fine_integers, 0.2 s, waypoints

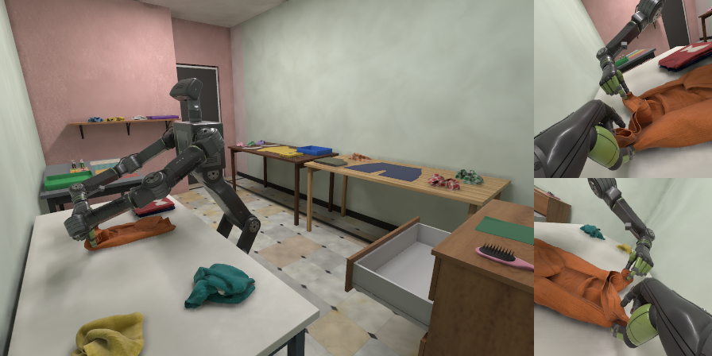R 549 -79 826, -16 34 -93, 15 94 32, 19, tips 16 23 124, 15 71 125, 7 43 71, -10 40 65, -21 39 59. L 564 83 827, -16 -34 -93, -14 94 -32, 20, tips 15 -22 124, 15 -71 125, 6 -44 72, -10 -41 63, -21 -39 59. Base. Camera 561 1328 1370, -58 -77 -27, -80 60 -2
54879,-7883,82639,-1864,-29098,-5012,1928,1556,2297,12424,1477,7121,12522,661,4329,7105,-988,4031,6511,-2143,3884,5870,56374,8251,82745,1681,-29077,5000,1991,1504,-2248,12428,1534,-7123,12459,614,-4354,7196,-980,-4072,6341,-2134,-3919,5882,0,0,0

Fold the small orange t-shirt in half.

55096,-8312,83174,-1831,-29283,-5006,1763,1493,2332,12451,1430,6995,12561,661,4329,7305,-959,3957,6566,-2132,3889,5955,56621,8669,83254,1652,-29241,4965,1771,1510,-2428,12418,1553,-6989,12483,614,-4354,7396,-980,-4072,6541,-2134,-3919,5982,-11,3,0
